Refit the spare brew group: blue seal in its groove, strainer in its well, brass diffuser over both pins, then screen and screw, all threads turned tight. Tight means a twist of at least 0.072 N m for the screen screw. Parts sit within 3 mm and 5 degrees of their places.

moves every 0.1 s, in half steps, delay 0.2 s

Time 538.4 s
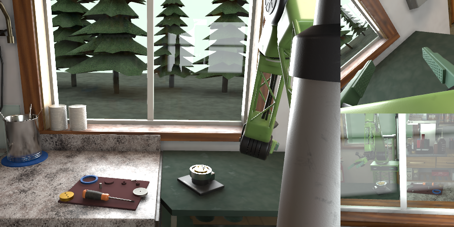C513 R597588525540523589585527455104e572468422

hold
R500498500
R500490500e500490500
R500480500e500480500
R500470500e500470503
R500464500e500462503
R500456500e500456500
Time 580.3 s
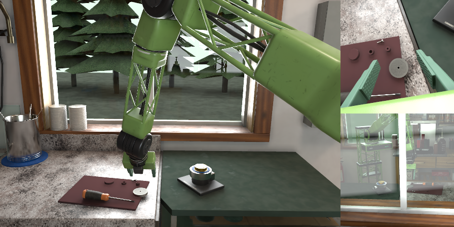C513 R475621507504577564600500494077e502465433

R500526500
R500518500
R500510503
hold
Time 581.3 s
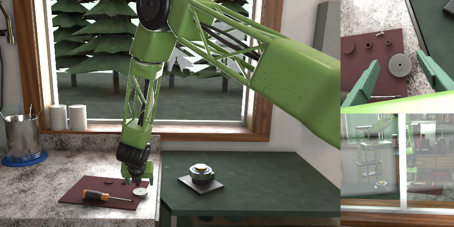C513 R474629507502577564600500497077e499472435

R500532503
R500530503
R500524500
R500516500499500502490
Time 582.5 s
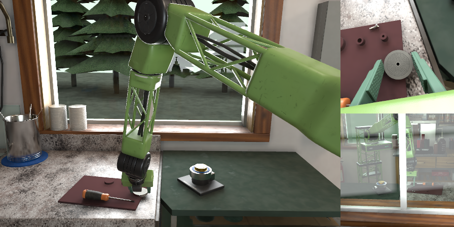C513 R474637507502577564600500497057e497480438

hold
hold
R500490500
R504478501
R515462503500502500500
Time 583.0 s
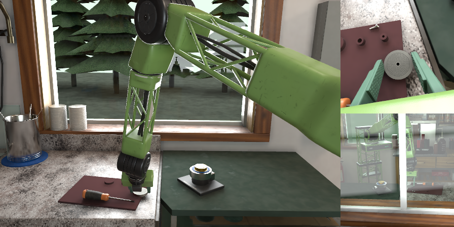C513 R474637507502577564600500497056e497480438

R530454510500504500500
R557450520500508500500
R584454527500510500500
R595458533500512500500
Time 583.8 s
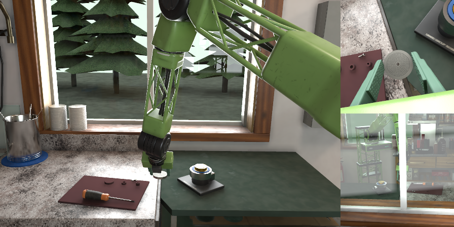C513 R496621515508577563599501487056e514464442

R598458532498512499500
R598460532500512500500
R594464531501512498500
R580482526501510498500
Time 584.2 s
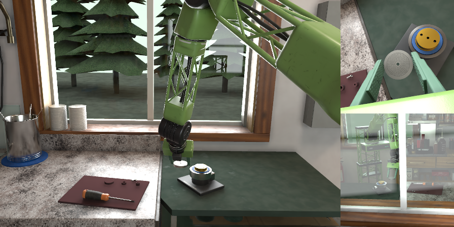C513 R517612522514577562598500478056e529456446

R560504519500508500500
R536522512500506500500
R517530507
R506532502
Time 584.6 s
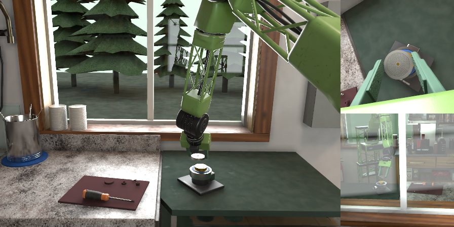C513 R532608527518577561596500472056e540453449

R503528500
R500520500
R500514500
R500508500
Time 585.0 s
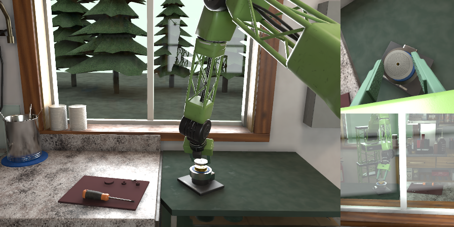C513 R536615528519577561595500470056e540458453

hold
R500500500
hold
hold
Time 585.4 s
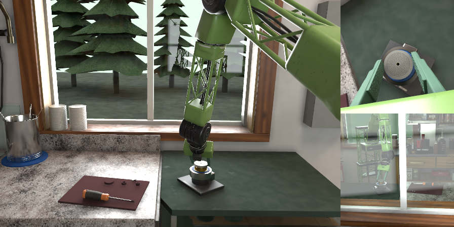C513 R536617529519577561595500470056e540459453

R500502500
R500504500
R500506500
R500506500
R500506500
R500506500
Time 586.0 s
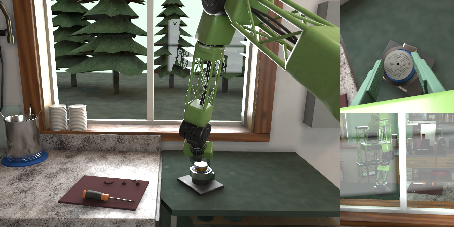C513 R536618529519577561595500470056e540460454

R500506500
R500506500
hold
R500502500
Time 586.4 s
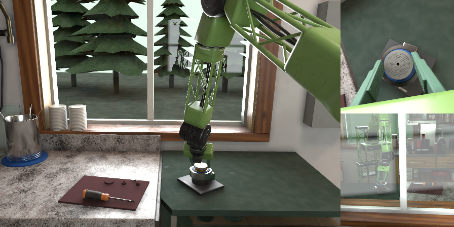C513 R536619529519577561595500470056e540461454

hold
hold
R500500500500500500510
R500500500500500500509
hold
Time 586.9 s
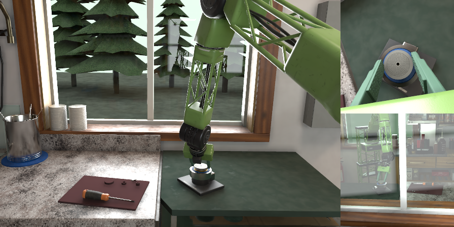C513 R536620529519577561595500470056e540462455

hold
R500494500
R500484500
R497468500500506503500
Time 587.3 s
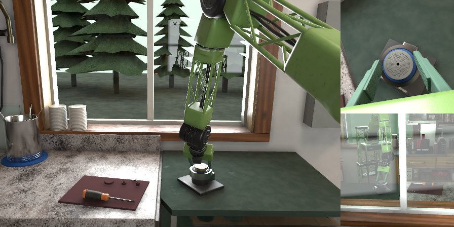C513 R536620529519577561595500470066e540462455

R492456501502516507500
R484456501505530514497
R477470501505544521497
R474486501507552525500
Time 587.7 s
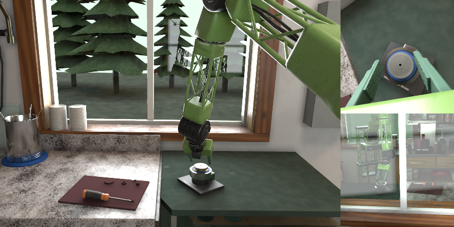C513 R535613529520577560594503465066e540457452

R472500502507554525500
R470506500506554526500
R470508500506554526500
R471508499506554526500
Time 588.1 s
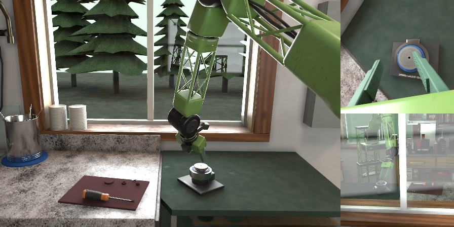C513 R530610529528579555574519435063e535456449

R470510500507554525500
R473512500506556526497
R471512499506554526500
R470510500506554526497
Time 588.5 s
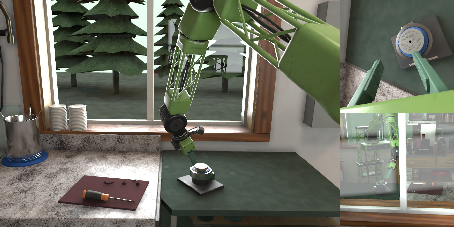C513 R524611529533582546537534414063e530459448

R468508499504554528500
R468510499503554527500
R470510498503554527500
R467512498500554527500
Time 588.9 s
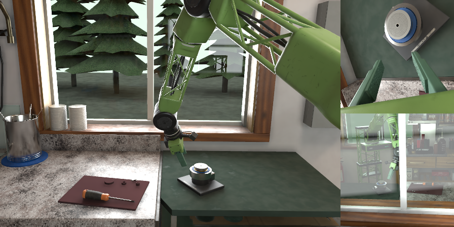C513 R517614528532588536492540409059e528462449

R467510498500554527497
R467510501498554526500
R466510500498554526500
R467510498497556528500
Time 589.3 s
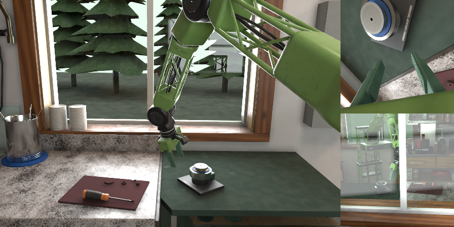C513 R511616528527593524450535421056e527465451

R467508498496556526500
R466508500494554525500
R466510500493554527497
R466510500491554526500
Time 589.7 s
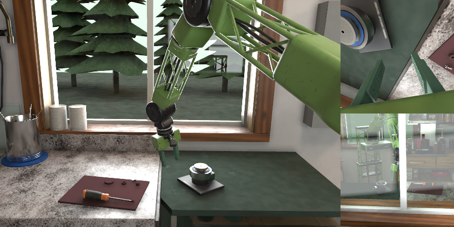C513 R503618527516598513417521449056e528468453

R466508500491554526500
R463508500488554526500
R463506500487554525500
R462506502487554525500
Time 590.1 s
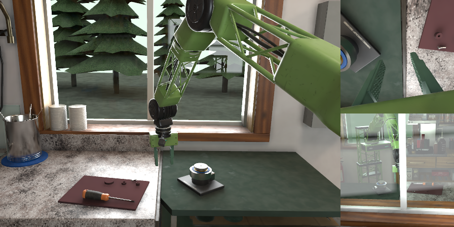C513 R496620527501600503401502486053e530471455

R463508500484554525497
R464506501484554525500
R463506503482554524500
R462504502481552523500
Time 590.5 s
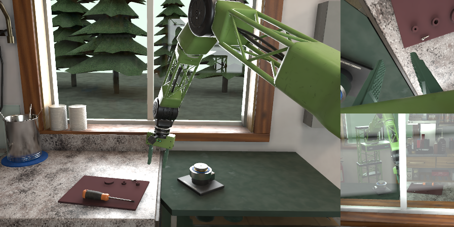C513 R487621527483598496405485527050e532475458

R462506502479552525500
R463506503478552523500
R463504503478552523500
R463504503475552524497
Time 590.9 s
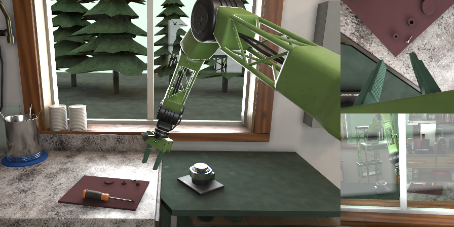C513 R479622528465593493426477564050e534478461

R465504504475550524500
R465504507475550524500
R464504506473550523500
R466508505475546521500
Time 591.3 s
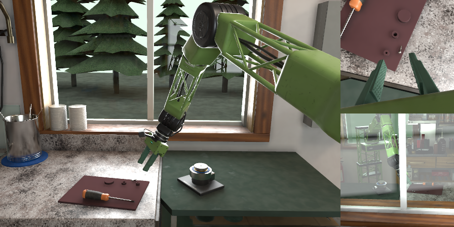C513 R471623528447585494460482590047e535482463

R471514506477540518500
R479520505483530513500
R490524503491516508500
R497524500
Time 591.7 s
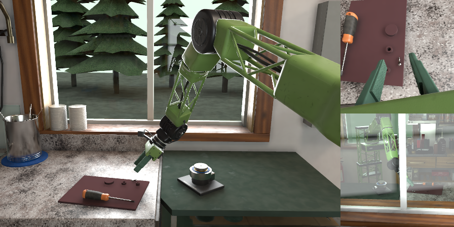C513 R465624529435576498491494599047e535487465

R500520500
R498510499
hold
hold
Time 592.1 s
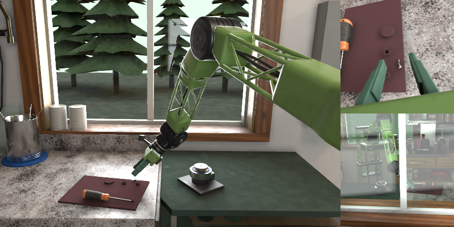C513 R463630530432573501502500600047e534491466

R500508500500500500490
R500516500500502500473
R497526500
R497530500500502500479
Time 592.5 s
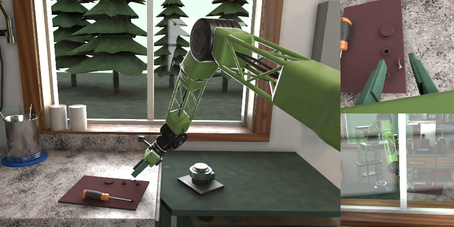C513 R463631530432573501502500600047e534492466

R497530500
R500522500500502500500
R500514500
R500512500
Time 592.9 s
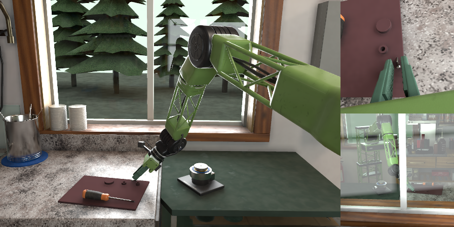C513 R462637530432573502503500600016e533496467

R500510500
R500504500500500500497
hold
R500500500500500500495
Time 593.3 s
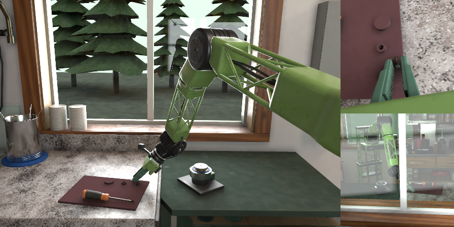C513 R462639530432573502503500600016e533498468

hold
R500500500
R500502500500500500495
hold
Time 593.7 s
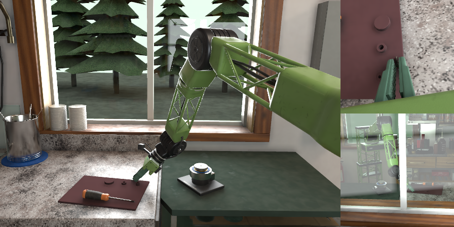C513 R462639530432573502503500600009e533498468

R500500500
hold
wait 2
R500488500
R503476500500498497500
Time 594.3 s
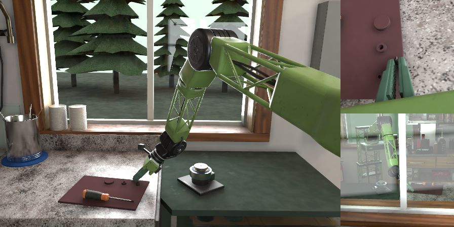C513 R462639530432573502503500600008e533499468

R515464496499494492500
R530460492498490486500
R549464491497484478500
R561476488495478469500
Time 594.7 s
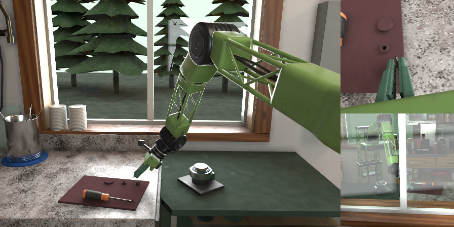C513 R463635530433575501502500600008e533494467

R568484488497478463500
R571486488500478460500
R571482490502478460500
R573482492505480456500
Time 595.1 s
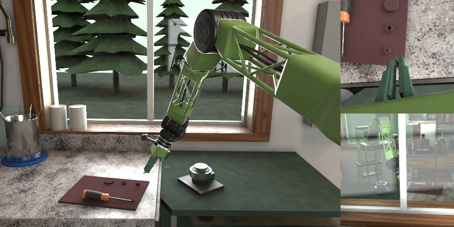C513 R475629527450586492489503599008e537486465

R575484493506482455500
R574480494510482453500
R575480496513482452500
R574478497514482453500
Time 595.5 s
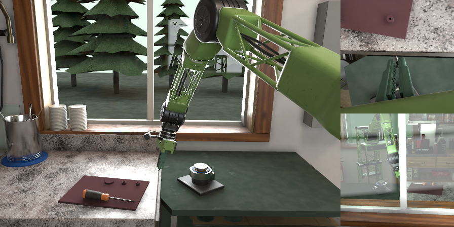C513 R493625526483598490474505596008e536478462

R574476497516482455500
R573478499517482456500
R572474500519482457500
R572472500521480458500
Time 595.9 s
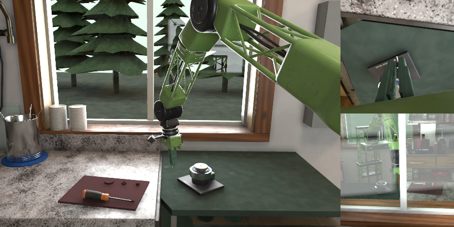C513 R509620526515599501463504593008e533471457

R570472499521478461500
R566472501522476464500
R565472503524476468500
R560476502523476472500
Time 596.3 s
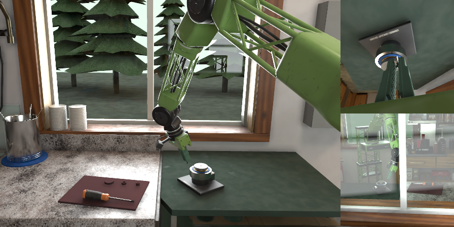C513 R524614526540590520451503587008e531466453

R546492501517480480500
R530508500511486488500
R514520501505492494500
R507524500
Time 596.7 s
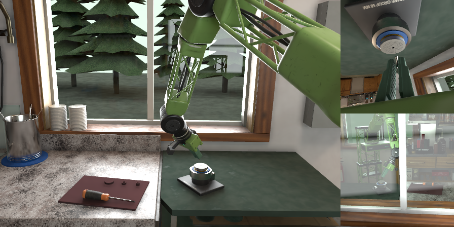C513 R535611527549578539438500579008e531462450

R503522500
R500518500
hold
hold
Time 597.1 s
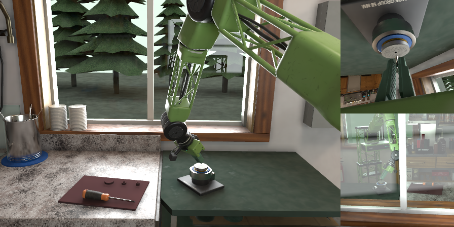C513 R537616527550577541436500577008e530465452

hold
hold
R500502500
R502506501
R502508501
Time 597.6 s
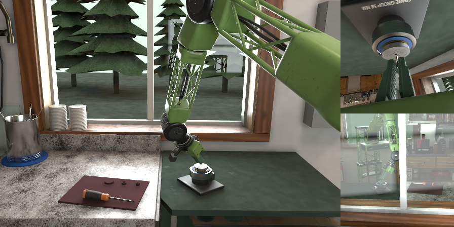C513 R536616527550577541436500577008e530466452

R500510500
R498510499
R500510500
hold
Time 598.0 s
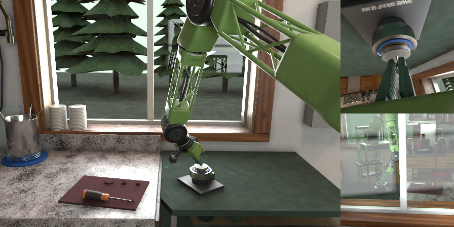C513 R537618527550577541436500577008e530467453

hold
hold
R500500500500500500510
R500500500500500500506
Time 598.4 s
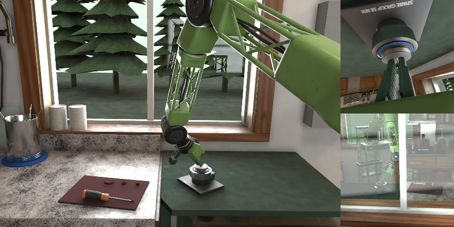C513 R537619527550577541436500577008e530468453

hold
hold
hold
hold
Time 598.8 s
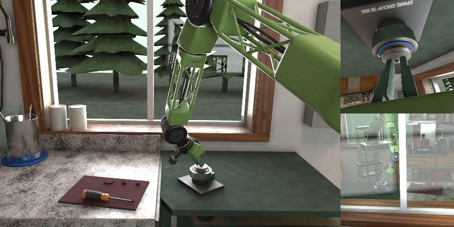C513 R537619527550577541436500577014e530468453

R500490500
R500480500497502500500
R501478498489504505500
R502482497480506510500
R504488495473506517500
R502494494469506522500
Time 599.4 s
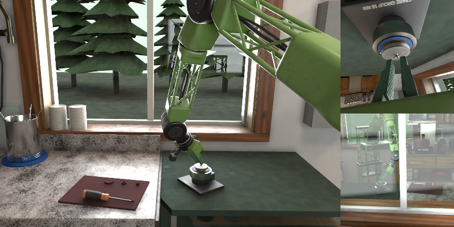C513 R537616527549578538437502578014e531465453

R500498497470504528500
R497498498473502530500
R497494498476500532500
R494494498478500536500
